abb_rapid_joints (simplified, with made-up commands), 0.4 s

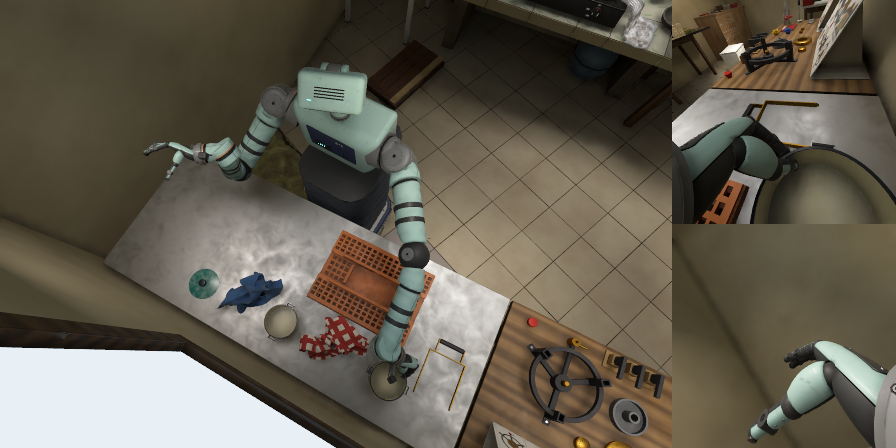R joints 52 19 3 130 -10 -122 132, 498 -358 474, 95 -30 -11, -28 -94 21, 81, tips 13 -10 103, 18 89 104, 3 90 105. L joints 81 59 -102 40 -122 79 -49, 610 590 95, 50 18 -85, 65 -72 24, 0, tips 14 -35 104, 15 -45 106, 3 -46 104. Torso joints 235. Base. Camera 657 399 1430, -27 -20 -94, -53 85 -3
T_ROB_R: MoveAbsJ [52.5,19.2,2.5,130.2,-9.7,-121.6,132.2], v10, fine, tool0;
T_ROB_R: g_MoveTo 80.6;
T_ROB_R: Set_thumb [12.6,-10.3,103.3];
T_ROB_R: Set_index [17.8,89.0,104.3];
T_ROB_R: Set_middle [3.4,89.6,105.3];
T_ROB_L: MoveAbsJ [81.1,58.8,-101.8,39.8,-122.0,78.9,-49.2], v10, fine, tool0;
T_ROB_L: g_MoveTo 0.0;
T_ROB_L: Set_thumb [14.0,-34.8,104.2];
T_ROB_L: Set_index [15.3,-44.6,105.6];
T_ROB_L: Set_middle [3.3,-46.1,103.5];
Set_torso [235.0];
Set_base [0.0,0.0,0.0];

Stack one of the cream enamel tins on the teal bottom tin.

T_ROB_L: MoveAbsJ [81.0,58.6,-101.8,39.6,-121.9,78.8,-49.2], v10, fine, tool0;
T_ROB_L: g_MoveTo 2.3;
T_ROB_L: Set_thumb [14.6,-32.4,104.5];
T_ROB_L: Set_index [14.2,-47.3,105.7];
T_ROB_L: Set_middle [3.2,-49.3,103.5];
